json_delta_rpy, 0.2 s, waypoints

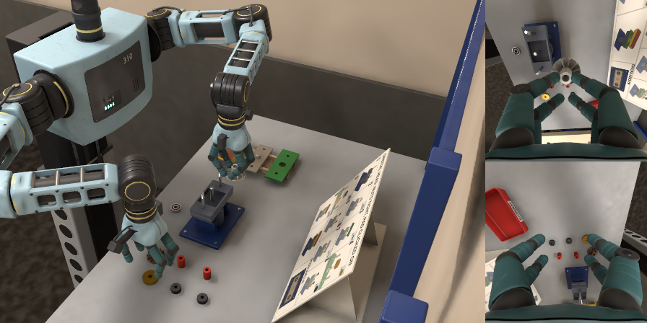R 430 -294 211, 0 0 -100, -100 0 0, 59, tips 19 -38 131, 19 38 131, -19 37 131, -19 -37 131. L 453 -3 254, 0 0 -100, 100 0 0, 14, tips 19 14 131, 19 -16 131, -19 -10 129, -19 11 129. Base. Camera 941 -796 1035, -39 67 -63, 86 51 1

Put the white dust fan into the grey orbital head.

{"right": {"position": {"x": -2.2, "y": -0.4, "z": 0.7}, "rotation": {"roll": 0.0, "pitch": -0.1, "yaw": 0.0}, "thumb": {"thumb_x": 0.0, "thumb_y": 0.3, "thumb_z": -0.1}, "index": {"index_x": 0.0, "index_y": 0.8, "index_z": 0.6}, "middle": {"middle_x": 0.0, "middle_y": 0.1, "middle_z": -0.1}, "ring": {"ring_x": 0.0, "ring_y": -0.1, "ring_z": -0.1}}, "left": {"position": {"x": -2.3, "y": -0.3, "z": 0.7}, "rotation": {"roll": 0.0, "pitch": -0.1, "yaw": 0.0}, "grip": 0.00, "thumb": {"thumb_x": 0.0, "thumb_y": -3.4, "thumb_z": -1.2}, "index": {"index_x": 0.0, "index_y": 7.0, "index_z": -3.0}, "middle": {"middle_x": 0.0, "middle_y": 0.3, "middle_z": -0.1}}, "base": {"forward": -45.9, "left": -4.0, "turn_left": 3.3}}
